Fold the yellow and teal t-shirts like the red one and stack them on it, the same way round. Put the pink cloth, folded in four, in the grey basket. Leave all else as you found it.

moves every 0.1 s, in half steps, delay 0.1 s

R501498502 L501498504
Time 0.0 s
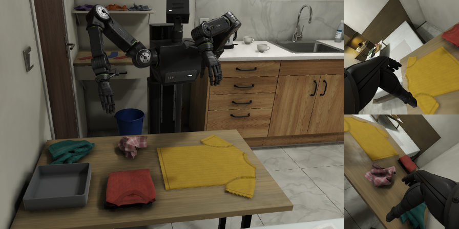C525 R434643573500600500538500408081t513490603i518589604m503590605r489590602l476588586e411553652 L541602556500600500462500592081t513510603i518411604m503410605r489410602l476412586e575557641

B504500494
B512498480
B523496462
B532495447
B537494440
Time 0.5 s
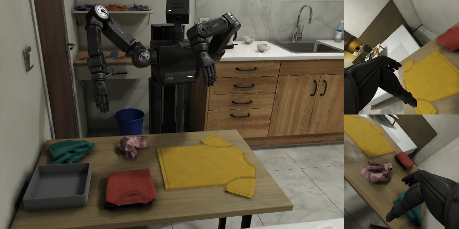C525 R426642573500600500531500405081t513490603i518589604m503590605r489590602l476588586e410553652 L532602548500600500469500595081t513510603i518411604m503410605r489410602l476412586e573557633

B536494442
B530496452
B519498468
B508499487
hold
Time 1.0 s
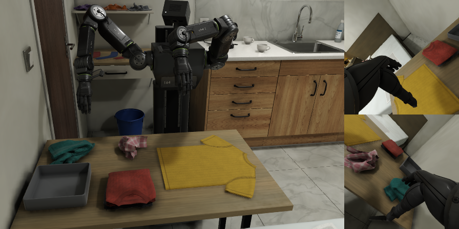C525 R410643573501600500514500401081t513490603i518589604m503590605r489590602l476588586e407553655 L509603530500600501486500599081t513510603i518411604m503410605r489410602l476412586e564557606

hold
hold
hold
hold
hold
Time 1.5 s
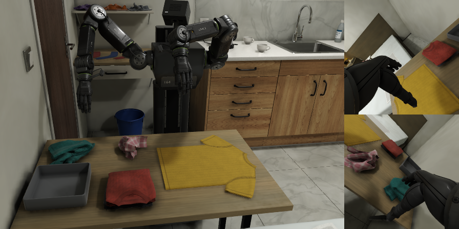C525 R410643573500600500515500401081t513490603i518589604m503590605r489590602l476588586e407553655 L510602531500600500485500599081t513510603i518411604m503410605r489410602l476412586e564557605

hold
L506502506
L512510509r500502500l500501501e516504497
L521520518500502500500t500495501i500503501m500502500e531502498
L531530527t500498501i500502501r500502500e544498504
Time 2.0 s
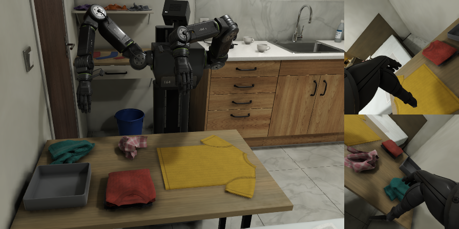C525 R410643573501600500515500401081t513490603i518589604m503590605r489590602l476588586e407553655 L511603531500600500485500599081t513510603i518411604m503410605r489411602l476413586e565557605

L543544538500504500500t500493502i500504501m500504500r500502500l500502501e556492510
L552556547500506500500t500497500r500503500l500501501e565490516
L561568555500506500500t500496501i500501500m500501500r500504500l500503502e574496517
L567574559500506500500t500490501i500501500m500502500r500505500l500504502e586512510
L570578562500506500500t500498500i500499499m500505500l500502501e590520509
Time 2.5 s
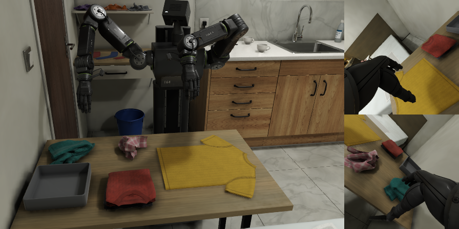C525 R410643573501600500515500401081t513490603i518589604m503590605r489590602l476588586e407553655 L520613539500600500488500599075t513503605i517419607m503414605r490416602l476415588e576556607

L569580563503508501500t500498499i500498499r500505500l500503501e584520511
L567580564503508501500t500501499i500497498m500505500
L564580562502508499500t500498499i500499498m500505500r500505500l500503502
L563580561500506500500t500497500i500504498m500505500r500504500l500504502
L563580561500506500500t500495500m500505500r500505500l500506502
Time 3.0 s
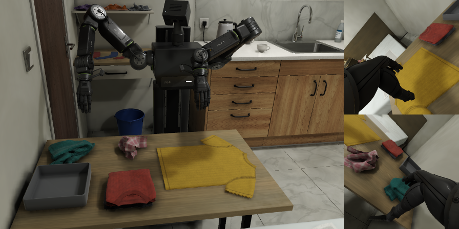C525 R410643573501600500515500401081t513490603i518589604m503590605r489590602l476588586e407554655 L533629550500600500493500600065t513499605i517421607m503422605r490422602l476420590e592559610

L561578559500506500500t500498500i500503499m500501500r500502500l501504502
L561578559502508499500t500490500i500500501m500503500r500503500l500503501
L558578558502508499500t500499500i500503500l500503500e567550509
L556578557502508499500t500496500i500504500m500505500r500505500l500506500e570562507
L553578556500508500500t500497500i500507499m500505500r500505500e579580508
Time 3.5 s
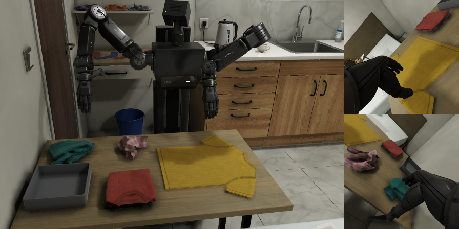C525 R410643573501600500515500401081t513490603i518589604m503590605r489590602l476588586e407554655 L544645561500600500498500600053t513492605i517426606m504426605r490427602l477427592e605565612

L553576554500508500500m500505500r500505500l500504500e579592513
L547574551500508500500t500496500i500505500m500505500r500505500e574590517
L544568546500508500500t500496500i500505500m500505500r500504500l500503500e569592522
L537558538500508500500i500502500m500501500e555576523
L530546532t500488498i500506499m500503499r500502500l500502500e544566523
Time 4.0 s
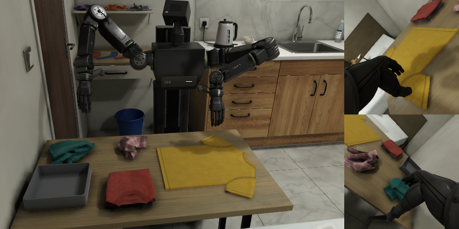C525 R410643573501600500515500401081t513490603i518589604m503590605r489590602l476588586e407554655 L554659571500600500504500600041t513487605i517434605m504434605r490434602l477433592e619582615

L521534524500504500500t500499500i500501500m500501500e529546517
L514522516t500491499i500506500m500504500
L508514510t500504501i500499501m500501501
Lm500501500
hold
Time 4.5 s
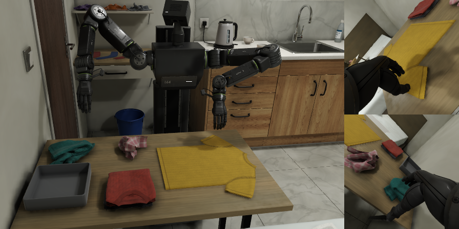C525 R410643573500600500515500401081t513490603i518589604m503590605r489590602l476588586e407554655 L557665574500600500506500600031t513481604i517438605m504436605r490436602l477434592e626591618

hold
hold
hold
L501498502
L501496504
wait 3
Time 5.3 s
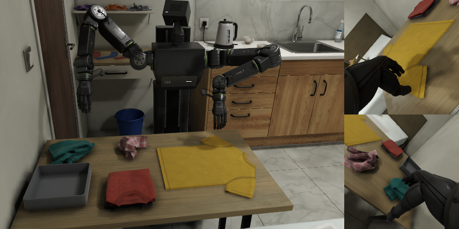C525 R410643573500600500515500401081t513490603i518589604m503590605r489590602l476588586e407554655 L557665575500600500506500600036t513485605i517436606m504437605r490436602l477434592e626591618

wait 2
R503500497496502495500
R508502487487506486500
R516506473478510474500
R524508460468516462500
R532512445459520451500
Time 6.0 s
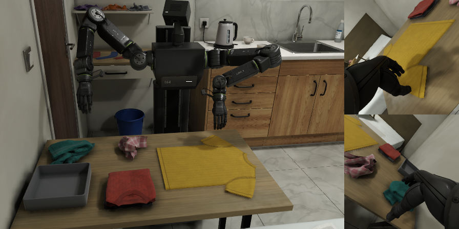C525 R412643570509599493511492401081t513490603i518589604m503590605r489590602l476588586e404557656 L557665575500600500506500600036t513485605i517436606m504437605r490436602l477434592e626591618

R543514430456526441500
R557518414457528437500e421650487
R576522402462530435500e429664459
R600528393472530438500e442674429
R633532390487524443500e462672390
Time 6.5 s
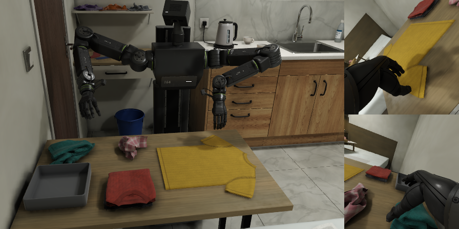C525 R422646554542583462485465407081t513490603i518589604m503590605r489590602l476588586e390581656 L557665575500600500506500600036t513485605i517436606m504437605r490436602l477434592e626591618

R670532392501514453500e485652355
R704526406514502468500e512626327
R729520429525490487500e539594308
R738514460530478508500e564548302
R730506492533468529500e585494305
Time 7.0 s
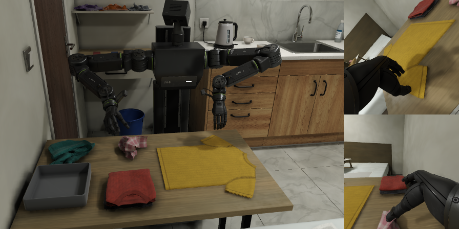C525 R458651534560571462471475408081t513490603i518589604m503590605r489590602l476588586e387610630 L557665575500600500506500600036t513485605i517436606m504437605r490436602l477434592e626591618

R703502518532460548500e601446321 Le500500500
R664496538529460564500e606410349
R621496549523462572500e610396377
R579492551517468574500e606390408
R546490546514472571500e596394435
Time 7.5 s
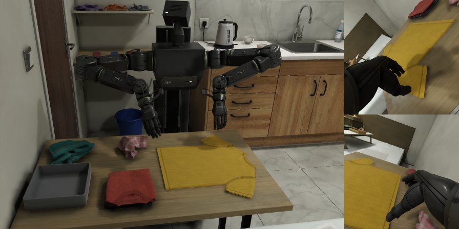C525 R492653539537592491500490400081t513490603i518589604m503590605r489590602l476588586e405603596 L558665575500600500506500600036t513485605i517436606m504437605r490436602l477434592e626591618

R519490538511480562500e580408457
R505488528507486551500e563426474
R500490519506490534500e543450485
hold
R498496507
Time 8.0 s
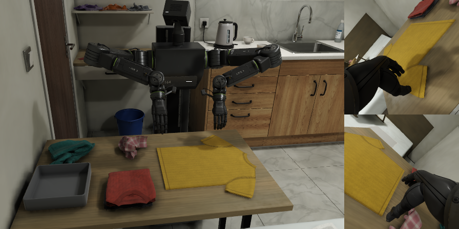C525 R495652545502600500514499401081t513490603i518589604m503590605r489590602l476588586e419586587 L558665575500600500506500600036t513485605i517436606m504437605r490436602l477434592e626591618

hold
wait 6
R499498504
hold
hold
R501498502
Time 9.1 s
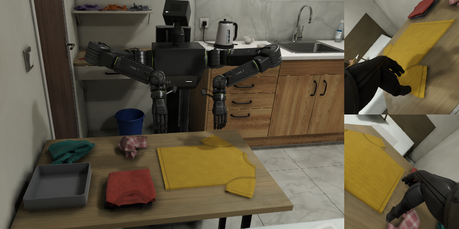C525 R495652546500600500515500401081t513490603i518589604m503590605r489590602l476588586e420584587 L558665575500600500506500600036t513485605i517436606m504437605r490436602l477434592e626591618

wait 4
Rt500502501i500499500m500499500r500498500l500499501
R499500503t500507502i500496501m500498500
Rt500503501i500497501m500496500r500497500l500498501 L499500503
R499502503r500498500
R498504501t500502500i500497500m500496500r500496500l500498501 L497502503
R498508501t500505501i500496501m500499500l500498501 L497502503
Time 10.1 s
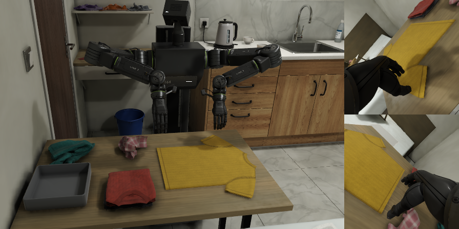C525 R495652546500600500515500401081t513493604i518586605m503586605r490587602l476586587e420584587 L557665575500600500506500600036t513485605i517436606m504437605r490436602l477434592e626591618

R496512501t500501500i500499500m500499500r500499500l500501499 L497504503
R497514503t500502500i500499500m500499500r500497500l500499501 L497504503
R497516503t500509501i500495500m500497500r500495500l500495503 L497504503
R499520503t500500499i500499500m500498500r500499500l500501499 L497506503
R499522503t500502499i500497499m500495500r500495500l500499501 L497508503
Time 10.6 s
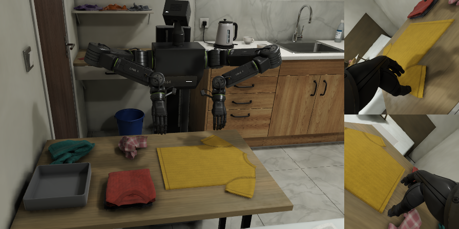C525 R494654546500600500515500401072t513498605i518581606m503584605r490582602l476584588e420586587 L557666575500600500506500600036t513485605i517436606m504437605r490436602l477434592e625591618

R499524503t500500499i500497499m500495500r500495500l500499501 L497510503
R499526503498500501500t500504500m500495500r500495500l501493503 L499510503
R499528503t500506500i500494500m500495500r500495500l501492503 L499510503
R499530503i500493500m500495500r500495500l500493502 L499512503
R501532502t500505500m500495500r500495500l499496500e509512490 L499514503
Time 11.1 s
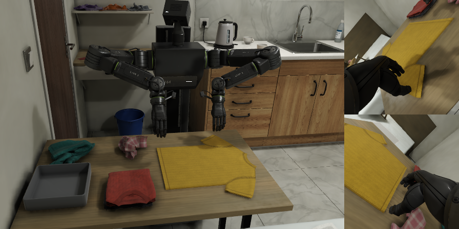C525 R494659546500600500515500401061t513503605i518576605m503577605r490576602l477576591e421589586 L557668575500600500506500600036t513485605i517436606m504437605r490436602l477434592e625593617

R501534502t500505500i500494500m500495500r500495500l499498500 L499514503
R499534503t500505500m500495500r500496500l499500499 L499516503
R499536503t500504500i500495500m500495500r500495500l500501499 L499516503
R499536503t500504500m500495500r500496500l500502498 L499516503
R498538501t500504500i500496500m500495500r500496500l499497498 L498518501
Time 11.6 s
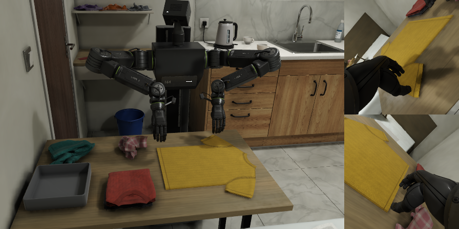C525 R494666546500600500515500401046t513510604i517567605m504569605r490568602l477568593e422592584 L556671575500600500506500600036t513485605i517436606m504437605r490436602l477434592e625595615

R498542501t500502500i500499500m500499500l499502499 L501524502
R501546502t500511499i500494500m500497500 L501528502
R501548502t500501500i500499500m500498500l500499500 L501534502e503538497
R501546502t500505500i500497500e513524489 L499534503e506540498
R499542503t500497500i500502500 L499530503e504538499
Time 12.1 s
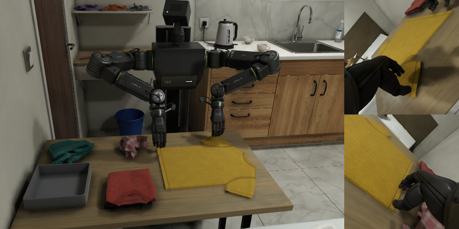C525 R494674546500600500515500401033t513518604i517561605m504564605r490565602l477570592e423597582 L556676575500600500506500600036t513485605i517436606m504437605r490436602l477434592e624598614

R499532503t500498500 L499524503
R499524503 L500518500
hold
hold
R501502502
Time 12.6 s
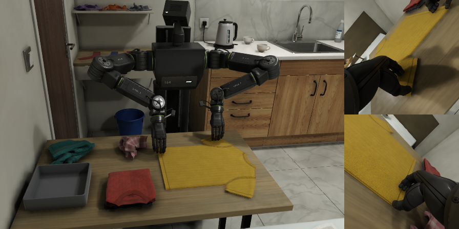C525 R494681546500600500515500401036t513515604i517563605m504564605r490565602l477566592e424600581 L556681575500600500506500600036t513485605i517436606m504437605r490436602l477434592e625604614

L499500503
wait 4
L499500503
hold
Lt499501499
hold
hold
Rm499500500
hold
Lt500500501
R499500503 L501500502
R499502503m500501500 L501502502
R499504503 L501504502
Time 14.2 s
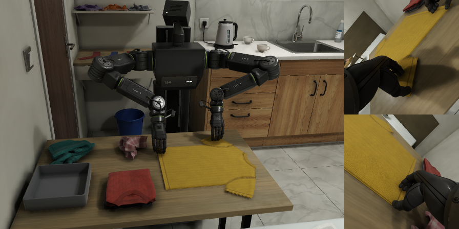C525 R494681546500600500515500401036t513515604i517563605m503563605r490565602l477566592e425601581 L556681575500600500506500600036t512485605i517436606m504437605r490436602l477434592e624604614

Rm501501500
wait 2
Li501500499
R500502500t500502500r500496500l500496500 L500504500t500497499i501502499r500504500l500504500
R499502498t501510499i500496500m500498500r500494500l500495500 L499504498t501493499i500504500m500501500r500507500l500507500
R501502497t501519496i500491499m500495500r500495500 Lt501485497i500508499m500503499r500506500l500506500
R501502496t503528490i500485496m500492498r500497500l500497500 L499502496t502477494i499512498m500506499
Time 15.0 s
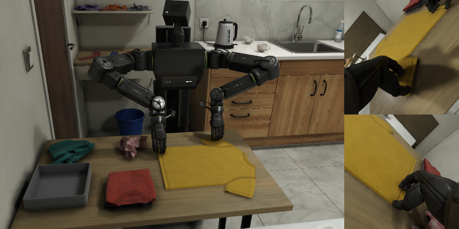C525 R494681546500600499515499401034t513518604i518563605m504564605r490561602l477563592e425601581 L556681575500600500506500600034t512484604i518438605m504437605r490439602l477437592e624604614

R501502496t502525490i500484496m500491498r500496500l500496500 L499502496t503472490i499516496m500509498r500502500l500502500
Rt501513495i500490498m500493499r500495500l500495500 L499500496t502481493r500503500l500503500
R501500497t500503500i499494499r500495500l500495500 L499500496t501492497m500506499r500505500l500505500
R501500497t499500501i499496499r500496500l500495500 Lt500499500i500505499m500503500r500505500l500505500
R501500496t499500501i500496499m500498500r500496500l500496500 L501500496t500501502m500502501r500505500l500505500
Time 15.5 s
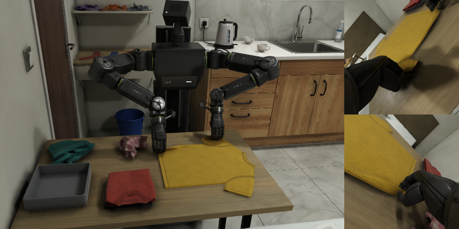C525 R494681545500600500515500401002t515539599i518552604m504554604r490555602l477557592e425601581 L556682574500600500506500600000t514460599i517448603m504446603r490445602l477443592e624605613

R501500496t499497502i500498500m500499501l500497500 L501500496t499504502i501503500m500500501
R501500496t500501501i500496500m500499501 L501500496t500501502i500503500m500501501r500503500l500503500
R501500496t500502500m500499500r500498500l500498500 L499500496t500501501i500502500
R501502496t501508498i500494499m500497500r500498500l500498500 L499500496t500496499i500504499m500502500r500502500l500502500
R501502496t500507498r500497500l500497500 L498500494t500497499r500502500l500502500
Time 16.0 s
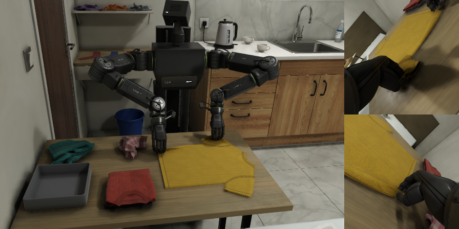C525 R494681544500600500515500401003t514536601i517550604m504552604r490550602l477552592e425601580 L556682573500600500506500600002t514464602i517451604m504449604r490450602l477449592e624605613

R501502496t501511495i500492497m500496499 Lt501492497i500506499m500502500
R501502496t501511495i500492497m500496499r500498500l500498500 L501500496t501491496i500506498
R501502496t501515492i499489496m500495498r500498500 L501500496t502484492i499510496m500504499r500501500l500501500
R501502496t501517492m500495498 L500500494t502482491i499511495m500505498r500502500l500502500
R499502496m500495498l501499500 Lt502483492i499511496m500504499
